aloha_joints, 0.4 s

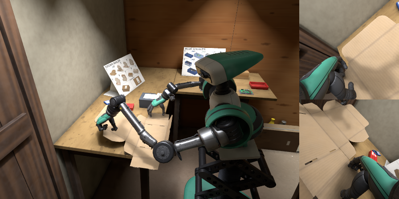R joints 34 72 -25 135 53 -68 36, 466 -214 817, 2 0 -100, 95 30 1, 73, tips 11 1 124, 21 88 126, 4 90 125, -12 91 122, -28 93 108. L joints 76 14 -31 76 28 -97 24, 679 133 900, -12 1 -99, -99 4 12, 27, tips 16 -19 106, 16 -78 108, 6 -44 74, -10 -40 66, -22 -39 60. Torso joints 147. Base. Camera 263 979 1572, 18 -87 -46, -98 -20 -1
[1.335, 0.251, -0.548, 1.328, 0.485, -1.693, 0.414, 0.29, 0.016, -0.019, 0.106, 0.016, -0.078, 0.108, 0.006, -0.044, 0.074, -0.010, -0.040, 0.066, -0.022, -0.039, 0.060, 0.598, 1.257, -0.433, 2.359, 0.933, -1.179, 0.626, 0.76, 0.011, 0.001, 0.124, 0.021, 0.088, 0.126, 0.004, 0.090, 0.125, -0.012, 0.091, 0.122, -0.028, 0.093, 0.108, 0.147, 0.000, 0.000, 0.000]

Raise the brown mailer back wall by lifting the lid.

[1.338, 0.365, -0.500, 1.625, 0.701, -1.893, 0.356, 0.24, 0.016, -0.019, 0.106, 0.017, -0.069, 0.106, 0.006, -0.044, 0.074, -0.010, -0.040, 0.066, -0.021, -0.039, 0.060, 0.573, 1.257, -0.448, 2.349, 0.905, -1.156, 0.632, 0.73, 0.016, 0.005, 0.125, 0.021, 0.090, 0.125, 0.004, 0.090, 0.125, -0.012, 0.091, 0.122, -0.028, 0.093, 0.108, 0.146, 0.000, 0.000, 0.000]
